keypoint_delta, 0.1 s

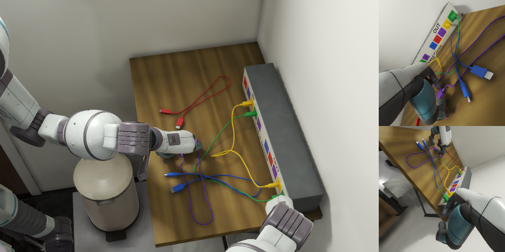R 254 1112 469, 46 88 -9, -17 19 97, 5, tips 24 40 133, 26 77 135, 9 54 93. L -41 1198 771, -3 92 39, -97 6 -22, 13, tips 24 -35 133, 26 -82 135, 9 -55 93. Base. Camera 1205, -1 81 59, 100 1 0

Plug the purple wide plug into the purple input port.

R500500500501499496500501504t500500500i500500500m500500500 L503505501504499500495500499t500500500i500500500m500500500 B500500500
